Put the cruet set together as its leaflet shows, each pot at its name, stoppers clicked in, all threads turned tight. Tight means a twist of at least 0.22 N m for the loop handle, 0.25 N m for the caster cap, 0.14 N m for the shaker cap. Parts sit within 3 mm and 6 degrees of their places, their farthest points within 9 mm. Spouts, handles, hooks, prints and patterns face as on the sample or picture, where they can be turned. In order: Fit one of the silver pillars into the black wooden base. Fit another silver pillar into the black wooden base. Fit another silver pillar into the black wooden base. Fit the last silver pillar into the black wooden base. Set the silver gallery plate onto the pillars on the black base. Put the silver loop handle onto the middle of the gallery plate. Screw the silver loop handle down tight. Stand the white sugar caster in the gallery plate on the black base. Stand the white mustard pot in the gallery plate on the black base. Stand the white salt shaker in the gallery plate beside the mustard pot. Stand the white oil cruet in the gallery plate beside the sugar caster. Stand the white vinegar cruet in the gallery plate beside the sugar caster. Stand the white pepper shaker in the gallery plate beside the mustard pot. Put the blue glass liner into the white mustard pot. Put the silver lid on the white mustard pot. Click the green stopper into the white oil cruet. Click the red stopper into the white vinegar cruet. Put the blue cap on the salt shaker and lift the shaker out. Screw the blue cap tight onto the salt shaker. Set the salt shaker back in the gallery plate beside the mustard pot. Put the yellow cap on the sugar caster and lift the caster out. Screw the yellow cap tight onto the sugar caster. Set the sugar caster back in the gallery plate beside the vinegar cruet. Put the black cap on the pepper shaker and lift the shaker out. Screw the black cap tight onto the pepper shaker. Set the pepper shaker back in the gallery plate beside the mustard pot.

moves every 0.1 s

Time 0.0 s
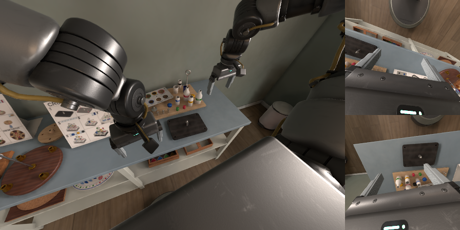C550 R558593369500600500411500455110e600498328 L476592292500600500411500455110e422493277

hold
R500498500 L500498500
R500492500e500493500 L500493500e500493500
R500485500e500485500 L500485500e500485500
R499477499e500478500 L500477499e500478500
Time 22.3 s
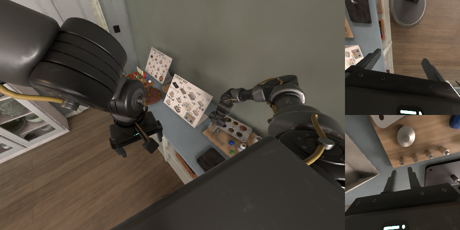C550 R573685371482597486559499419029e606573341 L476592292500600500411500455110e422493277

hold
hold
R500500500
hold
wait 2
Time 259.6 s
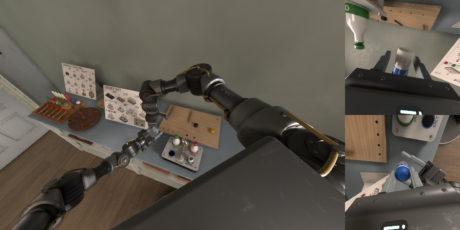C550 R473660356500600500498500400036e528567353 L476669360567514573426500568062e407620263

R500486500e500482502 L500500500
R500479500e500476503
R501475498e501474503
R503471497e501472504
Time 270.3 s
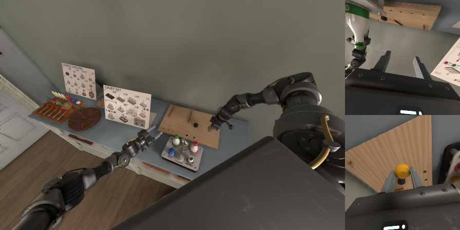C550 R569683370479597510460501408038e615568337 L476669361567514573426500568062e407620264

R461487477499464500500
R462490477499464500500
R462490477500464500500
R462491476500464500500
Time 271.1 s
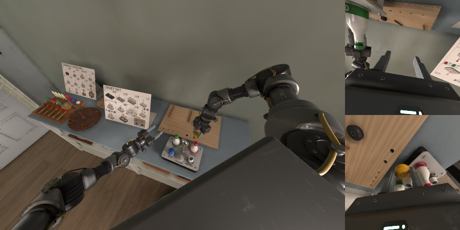C550 R539675352481597488555501416038e599566347 L476669360567514573426500568062e407620264

R464491477500464500500
R466491478499466499500e463503514
R469492480499469499500
R475497484500476500500
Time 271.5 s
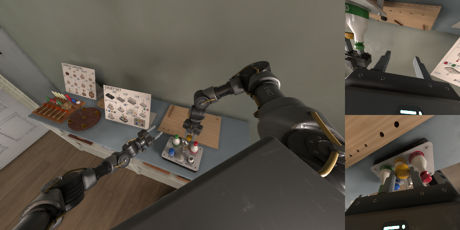C550 R527672343489597481586499449038e584566353 L476669360567514573426500568062e408620264

R481503489500482500500
R489509493500489500500
R495511497
R499509499500498501500
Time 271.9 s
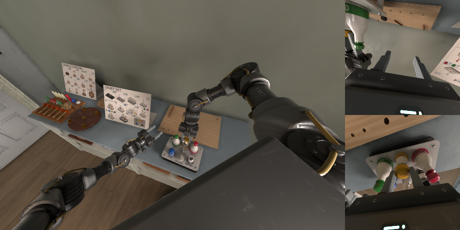C550 R522675341492597479592500461038e576568355 L476669360567514573426500568062e408620264

hold
hold
hold
hold
hold
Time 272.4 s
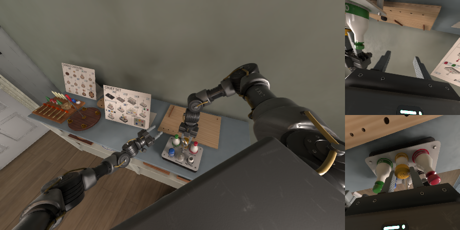C550 R523676341491597479592500461038e576569355 L476669360567514573426500568062e408620264

hold
R500504500
R500508499500500499500
R500509499
R499508499
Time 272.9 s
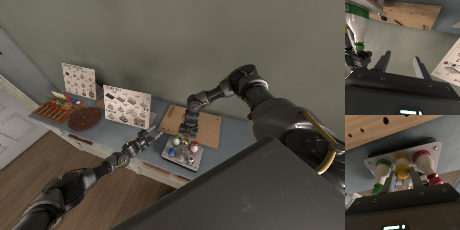C550 R522678341492597479592500461038e575570355 L476669360567514573426500568062e408620264

hold
hold
R500503500
hold
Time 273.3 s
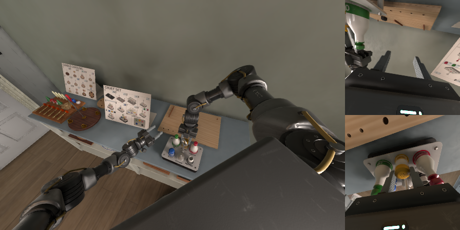C550 R522679341492598479592499461038e574571355 L476669361567514573426500568062e408620264

hold
R500505500
R499506500501501500500
R499507500501507500500
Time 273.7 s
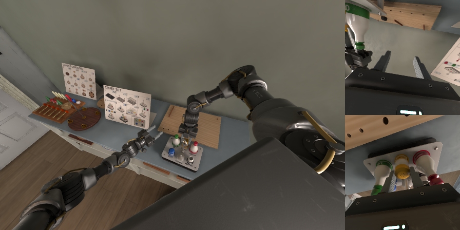C550 R522679341492598479592499461038e574571356 L476669361567514573426500568062e408620264

R499507500500514500500
R500507500500522501500
R500507500500527501500e516507495
R500507500500530501500
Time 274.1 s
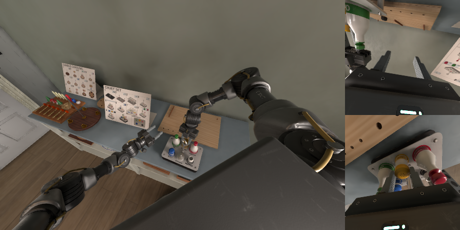C550 R522678342487598482579500439038e579572354 L476669361567514573426500568062e408620264

R499507500501531500500
R499507500501532500500
R500507501500531500500
R500507501500527501500
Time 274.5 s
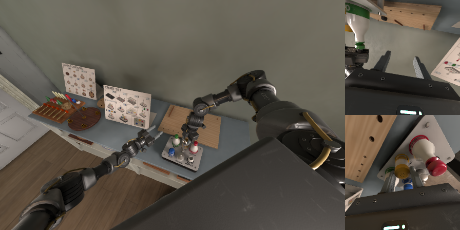C550 R522678342481598490547500412038e585574352 L476668361567514573426500568062e407620264

R500507500500520501500
R500507500500512500500
hold
hold
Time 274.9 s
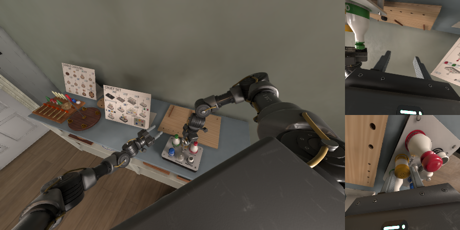C550 R522678342479598493530500405038e587575351 L476668361567514573426500568062e407620264

hold
R500497500
R500487500e502489502
R499476500
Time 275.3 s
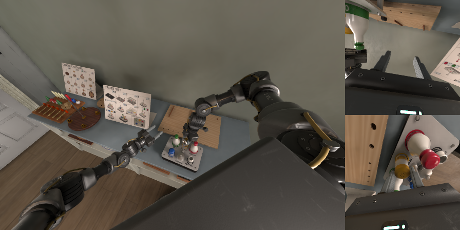C550 R522676341479598493530499405038e587574350 L476669360567514573426500568062e407620263

R499471500
R499467500
R500463500
R500454500
